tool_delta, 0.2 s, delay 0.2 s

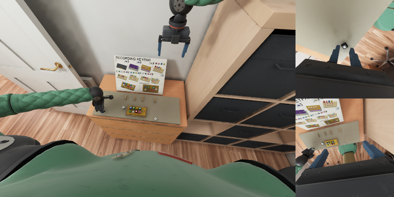R 121 343 495, 0 100 0, 100 0 -10, 110. L -349 755 387, -14 99 -2, 16 0 -99, 31. Camera 804, 0 84 54, 100 0 0

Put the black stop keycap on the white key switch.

R500500500500500500500 L496499512
